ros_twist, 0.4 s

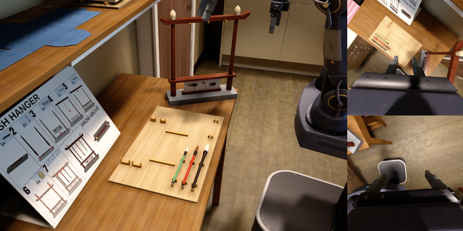R 369 -249 1039, 0 0 -100, 0 -100 0, 110. L 495 310 1225, 27 26 -93, 68 -73 0, 38. Base. Camera 143 1186 1498, 38 -73 -57, -89 -46 -1

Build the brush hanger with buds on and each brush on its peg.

right_twist: {linear: {x: 0.000, y: 0.001, z: 0.000}, angular: {x: 0.00, y: 0.00, z: 0.00}}
right_gripper: {position: 0.110}
left_twist: {linear: {x: -0.049, y: 0.118, z: -0.155}, angular: {x: -0.24, y: 0.08, z: 0.42}}
left_gripper: {position: 0.023}
cmd_vel: {linear: {x: 0.000, y: 0.000}, angular: {z: -0.002}}
